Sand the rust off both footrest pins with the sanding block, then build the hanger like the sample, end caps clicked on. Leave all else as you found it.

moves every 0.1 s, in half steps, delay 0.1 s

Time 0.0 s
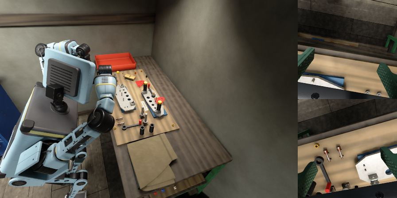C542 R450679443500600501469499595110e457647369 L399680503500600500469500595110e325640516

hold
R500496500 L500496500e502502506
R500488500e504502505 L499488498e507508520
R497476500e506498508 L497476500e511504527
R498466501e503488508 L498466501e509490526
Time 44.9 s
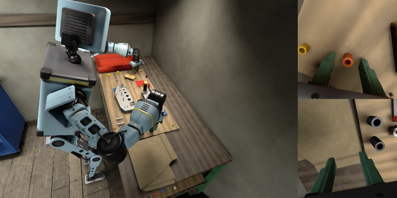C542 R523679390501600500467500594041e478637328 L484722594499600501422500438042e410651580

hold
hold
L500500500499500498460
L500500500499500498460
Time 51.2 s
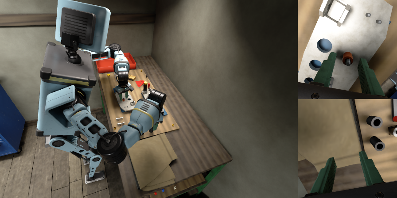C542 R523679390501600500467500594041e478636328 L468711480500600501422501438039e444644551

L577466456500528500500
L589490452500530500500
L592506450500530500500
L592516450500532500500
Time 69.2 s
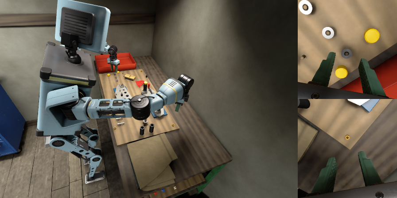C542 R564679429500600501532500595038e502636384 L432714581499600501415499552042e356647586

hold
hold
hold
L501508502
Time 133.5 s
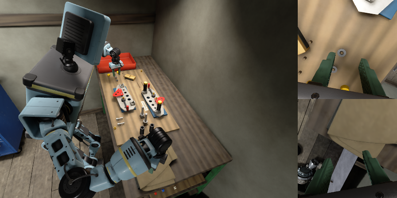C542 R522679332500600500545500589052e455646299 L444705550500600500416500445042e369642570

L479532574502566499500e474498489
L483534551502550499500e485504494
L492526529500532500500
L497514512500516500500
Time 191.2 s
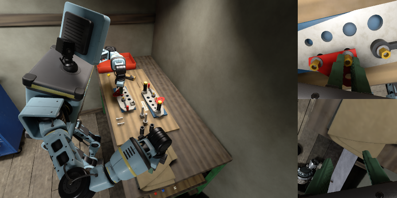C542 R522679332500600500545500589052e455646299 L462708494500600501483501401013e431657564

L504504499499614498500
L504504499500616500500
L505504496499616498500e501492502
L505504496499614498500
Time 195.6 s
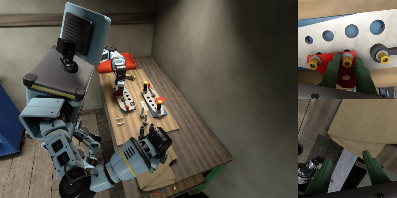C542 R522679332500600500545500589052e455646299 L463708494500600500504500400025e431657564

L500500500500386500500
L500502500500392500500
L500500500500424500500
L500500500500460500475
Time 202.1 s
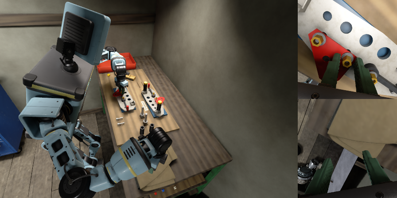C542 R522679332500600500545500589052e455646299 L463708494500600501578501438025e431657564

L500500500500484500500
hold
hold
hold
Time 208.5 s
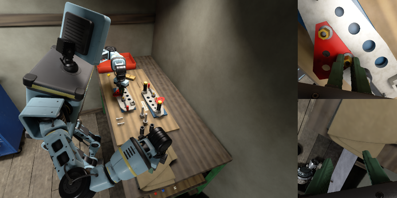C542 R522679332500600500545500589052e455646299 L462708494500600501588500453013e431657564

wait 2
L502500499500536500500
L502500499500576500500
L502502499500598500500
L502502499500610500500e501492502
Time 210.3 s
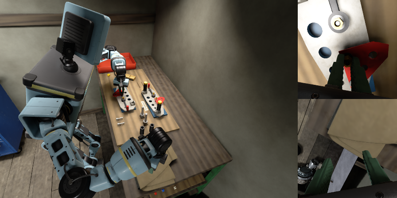C542 R522679332500600500545500589052e455646299 L462709494500600501403500523013e431655564

L502502499500614500500
L502502499500614500500e500494500
L502502499500614500500
L502502499500616500500
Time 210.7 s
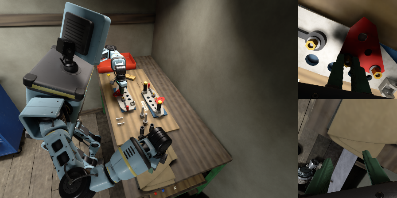C542 R522679332500600500545500589052e455646299 L462709494500600501454499589013e431654565

L502502499500614500500
L502502499500614500500e503494500
L502502499500614500500
L502502499500608500500
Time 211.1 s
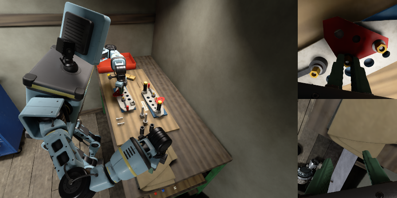C542 R522679332500600500545500589052e455646299 L462709494500600501539499592013e431653565

L502502499500576500500
L502502499500540500512
L502502499500518500500
hold
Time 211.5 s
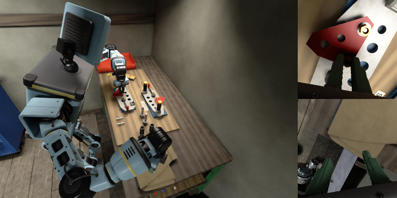C542 R522679332500600500545500589052e455646299 L462709494500600501582500557014e431653565

hold
L500500500500492500500
L500500500500462500500
L500500500500428500500e500496500
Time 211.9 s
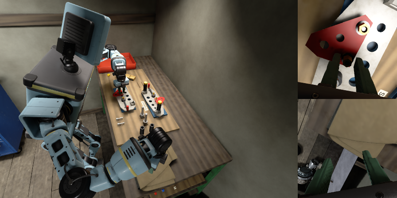C542 R522679332500600500545500589052e455646299 L463709494500600501584500555025e432653565

L500500500500404500500
L500498500500392500500
L500498500500388500500
L500500500500386500500e500500500
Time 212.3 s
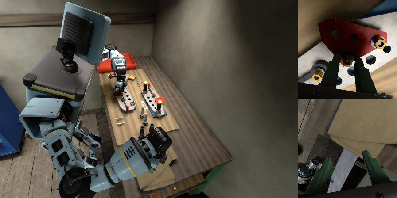C542 R522679332500600500545500589052e455646299 L463709494500600501531499595025e431653565

L500500500500386500500
L500500500500386500500
L500500500500384500500
L500500500500384500500e500500500
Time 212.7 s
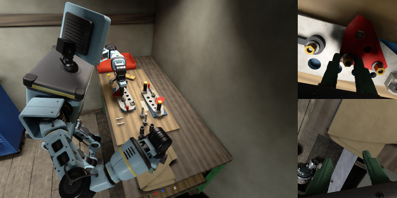C542 R522679332500600500545500589052e455646299 L463709494500600501447499585025e431654564

L500500500500386500500
L500500500500386500500
L500500500500386500500
L500500500500386500500e498500501
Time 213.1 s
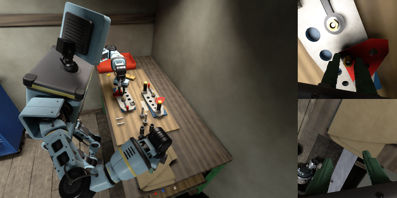C542 R522679332500600500545500589052e455646299 L463709494500600501401500514025e431655564

L500500500500384500500
L500500500500384500500
L500500500500386500500
L500500500500386500500e500502500
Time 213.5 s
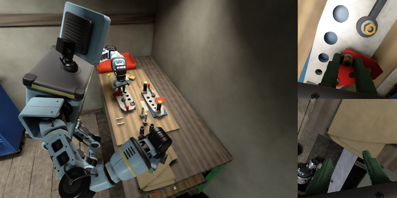C542 R522679332500600500545500589052e455646299 L463709494500600501419500441025e431656564

L500500500500386500500
L500500500500386500500
L500500500500386500500e500500500
L500500500500386500500
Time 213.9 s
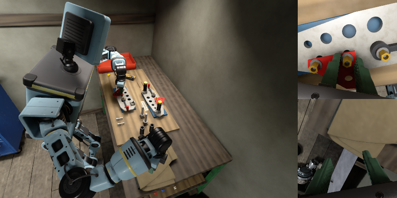C542 R522680332500600500545500589052e455646299 L463709494500600501494501400025e431657564

L500500500500386500500
L498500501500392500500
L500500500500424500500
L500500500500460500475
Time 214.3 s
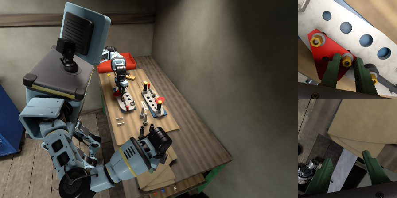C542 R522679332500600500545500589052e455646299 L463709494500600500578500438025e431657564

L500500500500484500500
hold
hold
L502500499500500500500
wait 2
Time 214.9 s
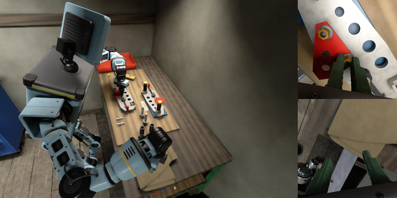C542 R522679332500600500545500589052e455646299 L462709494500600501589500454013e431658564

L502500499500536500500e503492500
L502502499500574500500
L502502499500594500500
L500502500500602500500
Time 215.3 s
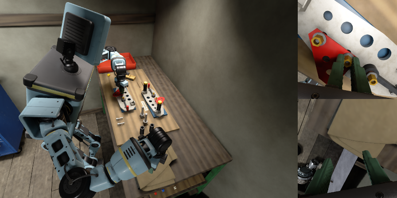C542 R522679332500600500545500589052e455646299 L462709494500600501566500425013e431657564

L500502500500606500500e500494500
L500502500500606500500
L500502500500606500500
L500502500500606500500
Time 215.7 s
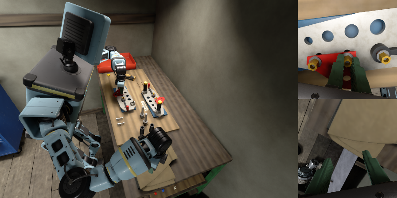C542 R522679332500600500545500589052e455646299 L462709494500600501493501400013e431656564

L500502500500604500500e502496499
L500502500500604500500
L500502500500604500500
L500502500500604500500e500494503
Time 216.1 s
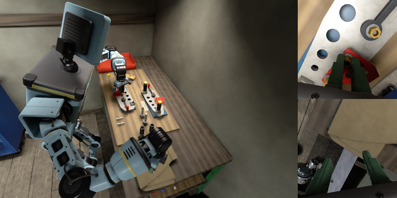C542 R522679332500600500545500589052e455646299 L462709494500600501423500436013e431656564

L500502500500606500500
L500502500500606500500
L500502500500604500500
L500502500500604500500e498494504
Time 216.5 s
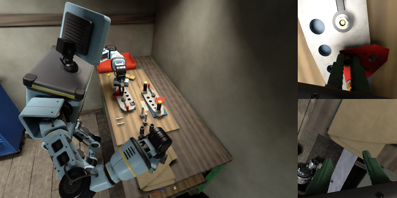C542 R522679332500600500545500589052e455646299 L462709494500600501401500511013e431655564

L502502499500604500500
L503502500500604500500
L503502500500604500500
L503502500500604500500e498494504
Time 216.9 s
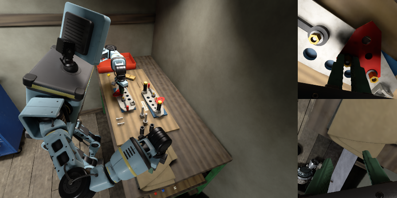C542 R522679332500600500545500589052e455646299 L462709494500600501438499578013e432654564

L502502499500606500500
L502502499500600500500
L502502499500572500500
L502502499500542500500
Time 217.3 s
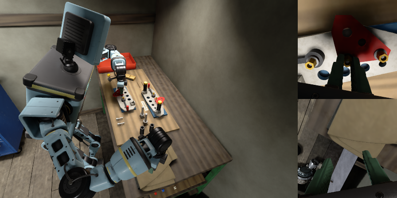C542 R522679332500600500545500589052e455646299 L462709494500600501506499600014e431654564

L502502499500520500500
hold
hold
L500502500500502500512
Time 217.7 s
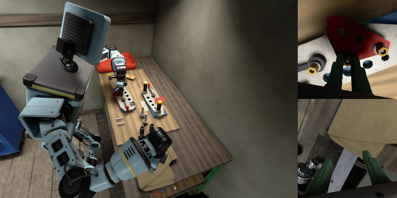C542 R522679332500600500545500589052e455646299 L463709494500600501518499598014e432654564

hold
hold
hold
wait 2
L502474496500500500516
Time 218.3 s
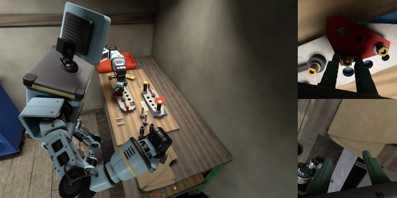C542 R522679332500600500545500589052e455646299 L463709494500600501519499598026e432654564

L507450490500498500500e515474496
L526446468500490500500
L543452444500484500500
L555466430500482500500
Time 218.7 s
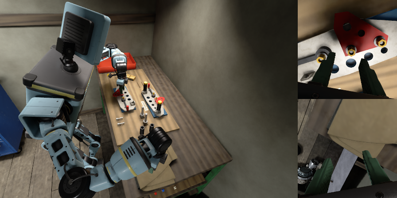C542 R522679332500600500545500589052e455646299 L465701491500600501516499599042e437650562

L562480423500480500500
L561488421500480500500
L562490420499482498500
L562492420499482498500e562488423
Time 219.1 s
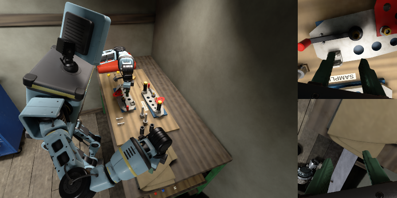C542 R522680332500600500545500589052e455646299 L478695474500600501501499600042e455649547

L562492420500480500500
L562492420500480500500
L562492420499482498500
L562492420499482498500
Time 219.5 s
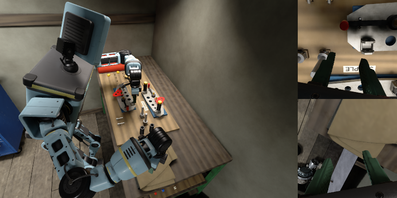C542 R522679332500600500545500589052e455646299 L492693456500600502486498599042e468646529

L563492421499480498500
L562496423499482498500
L558498428499484498500
L543508447502486499500
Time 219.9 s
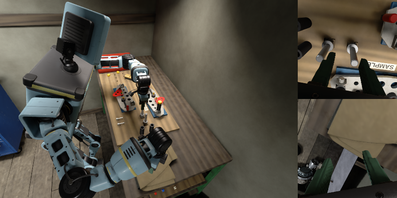C542 R522679332500600500545500589052e455646299 L506692439500600501472499596042e475645509

L527516467502490499500
L515514483499496498500
L508508494
hold
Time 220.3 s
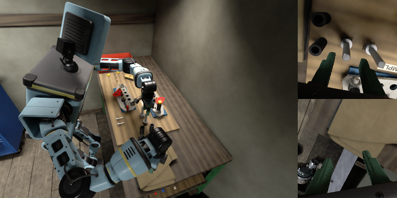C542 R522680332500600500545500589052e455646299 L513694430500600502465498594042e477645498

hold
hold
L501508502
L502516503
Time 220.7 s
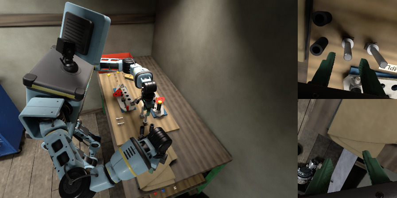C542 R522679332500600500545500589052e455646299 L513694430501600502465499594042e477646498

L502528503
L501538502
L500546500
L500548500
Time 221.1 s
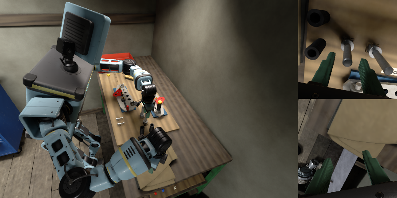C542 R522679332500600500545500589052e455646299 L514700430501600502465499594042e477649498

L500546500
L500542500
L500532500
L500520500
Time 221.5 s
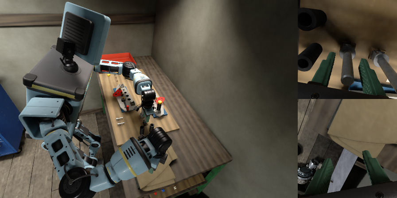C542 R522679332500600500545500589052e455646299 L513711430501600502465499594042e477654498

L500510500
hold
hold
L500500500500498500460
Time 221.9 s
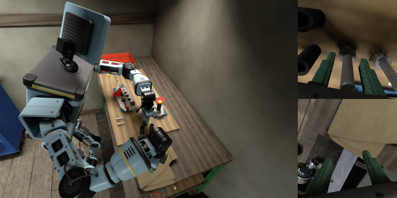C542 R522679332500600500545500589052e455646299 L514713431501600502465499594042e477655498

L500500500500498500460
L500500500500500500465
hold
hold
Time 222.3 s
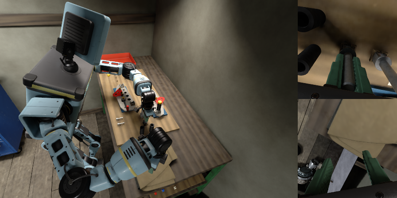C542 R522679332500600500545500589052e455646299 L514713431501600502465499594016e477655498

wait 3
L500472500
L500442500
L500416500
L498402501
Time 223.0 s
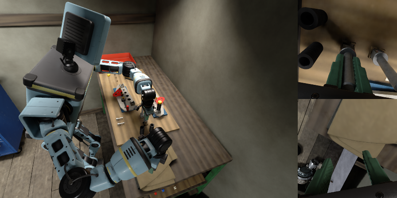C542 R522679332500600500545500589052e455646299 L514707431501600502465499594015e477652498

L495398506
L488406517
L473430543
L457460568500498500500
